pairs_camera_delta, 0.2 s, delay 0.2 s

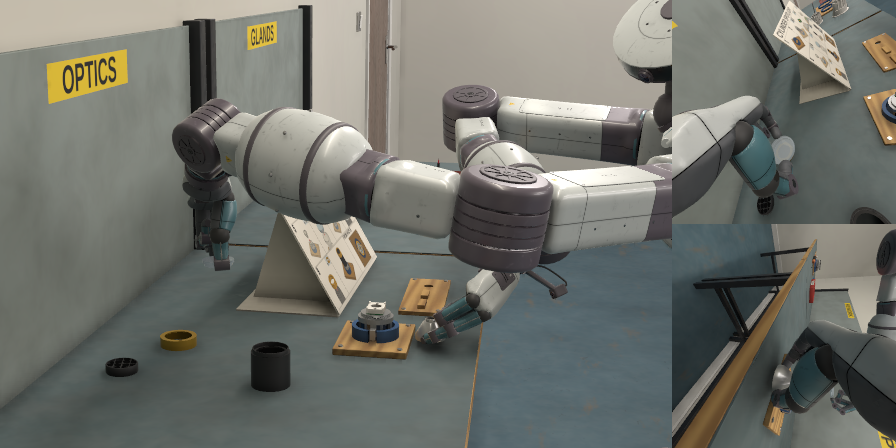R 163 175 1811, -78 54 32, -24 21 -95, 25, tips 21 25 153, 22 87 154, 9 54 85. L -187 65 1712, -1 98 22, 25 21 -94, 27, tips 25 -26 133, 25 -91 134, 9 -56 79. Base. Camera 600, 1 -97 -22

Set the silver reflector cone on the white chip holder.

R: position x=-4 y=-24 z=-24 rotation rx=-3.3 ry=+5.0 rz=-11.6 grip=-15 thumb thumb_x=+1 thumb_y=+14 thumb_z=-3 index index_x=+2 index_y=-14 index_z=-3 middle middle_x=+0 middle_y=+0 middle_z=-5 | L: position x=+0 y=+0 z=+0 grip=-15 thumb thumb_x=+1 thumb_y=-4 thumb_z=-1 index index_x=+1 index_y=+5 index_z=-1 middle middle_x=+0 middle_y=+0 middle_z=+0 | base forward=+0 left=+0 turn_left=+0.0
